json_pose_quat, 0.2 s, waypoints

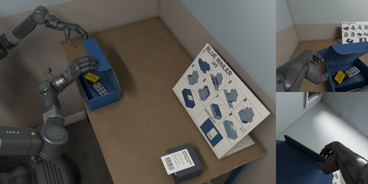R 539 52 1081, 95 8 -29, 29 -2 96, 23, tips 15 30 123, 20 69 125, 4 68 125, -12 67 122, -28 67 109. L 530 264 1035, 17 -59 -79, -98 -15 -9, 42, tips 15 -20 124, 21 -77 125, 4 -78 125, -13 -81 121, -27 -83 109. Base. Camera 385 -798 1941, 25 57 -78, 92 -40 0
{"right": {"position": [0.539, 0.052, 1.081], "rotation": [0.393, 0.557, 0.579, 0.448], "gripper": 0.023, "thumb": [0.015, 0.030, 0.123], "index": [0.020, 0.069, 0.125], "middle": [0.004, 0.068, 0.125], "ring": [-0.012, 0.067, 0.122], "little": [-0.028, 0.067, 0.109]}, "left": {"position": [0.530, 0.264, 1.035], "rotation": [0.176, 0.708, -0.627, 0.273], "gripper": 0.042, "thumb": [0.015, -0.020, 0.124], "index": [0.021, -0.077, 0.125], "middle": [0.004, -0.078, 0.125], "ring": [-0.013, -0.081, 0.121], "little": [-0.027, -0.083, 0.109]}, "base": [0.000, 0.000, 0.000]}

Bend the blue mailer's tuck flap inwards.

{"right": {"position": [0.533, 0.031, 1.089], "rotation": [0.320, 0.598, 0.588, 0.442], "gripper": 0.032, "thumb": [0.015, 0.025, 0.124], "index": [0.020, 0.071, 0.125], "middle": [0.004, 0.072, 0.125], "ring": [-0.012, 0.076, 0.121], "little": [-0.027, 0.072, 0.109]}, "left": {"position": [0.544, 0.280, 1.084], "rotation": [0.156, 0.697, -0.619, 0.327], "gripper": 0.044, "index": [0.021, -0.076, 0.125], "middle": [0.004, -0.079, 0.125], "ring": [-0.013, -0.077, 0.121], "little": [-0.027, -0.079, 0.109]}}
